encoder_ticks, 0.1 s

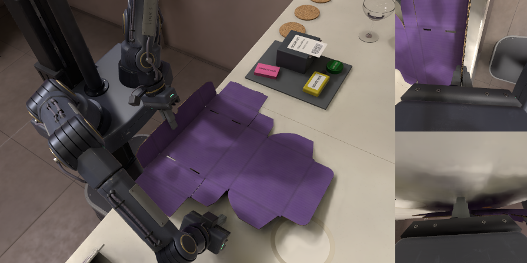R joints 11 60 -9 57 36 75 61, 612 -189 21, 0 74 -68, -100 0 0, 0. L joints -43 29 8 128 -63 33 14, 338 -27 76, 40 -12 -91, -92 -6 -39, 3. Torso joints 493. Base. Camera 862 -509 940, -40 46 -79, 82 56 -10
2172,2726,1942,2701,2453,2902,2740,0,1564,2374,2136,3503,1327,2423,2207,3,493,0,0,2048

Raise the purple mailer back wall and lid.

2191,2755,1983,2697,2497,2911,2725,0,1565,2374,2136,3504,1327,2421,2208,0,493,0,0,2048
